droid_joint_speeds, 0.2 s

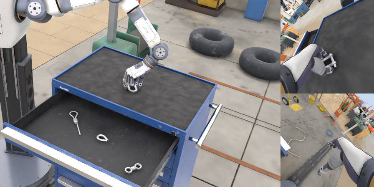R joints 110 15 -86 115 74 -96 98, 449 37 1198, 0 0 -100, 100 0 0, 96, tips 15 -12 123, 21 106 124, 4 106 125, -13 107 122, -28 104 102. L joints 28 115 -99 72 -7 77 25, 86 666 975, 0 0 -100, -32 95 0, 26, tips 15 -19 125, 15 -77 126, 6 -44 74, -9 -41 66, -21 -39 60. Torso joints 774. Base. Camera 1444 745 1835, -84 -2 -55, -10 99 12

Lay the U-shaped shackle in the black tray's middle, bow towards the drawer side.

[0.00, 0.00, 0.00, 0.00, 0.00, 0.00, 0.00, 0.00, 0.000, 0.000, 0.000, 0.000, 0.000, 0.000, 0.000, 0.000, 0.000, 0.000, 0.000, 0.000, 0.000, 0.000, 0.000, -0.01, 0.03, 0.03, 0.00, -0.02, 0.04, 0.00, 0.89, 0.002, -0.049, -0.009, 0.006, 0.035, -0.009, 0.000, 0.000, -0.008, -0.003, 0.000, -0.008, -0.001, 0.000, -0.010, 0.000, 0.000, 0.000, 0.00]
